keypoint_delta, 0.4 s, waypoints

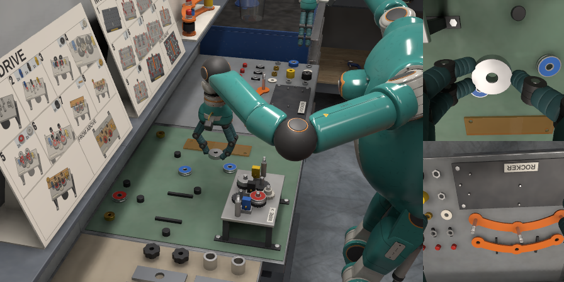R 313 666 1793, 0 100 0, -22 0 -98, 126, tips 0 -75 146, 12 74 147, -12 74 147. L 10 810 1297, 0 100 0, -96 0 30, 32, tips 0 25 145, 12 -24 146, -12 -25 146. Base. Camera 919, 0 52 86, 100 0 0

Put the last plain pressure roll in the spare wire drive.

R500499500500501500500501500 L539465377517500496488499504t500492497i500507498m500506498 B500500500
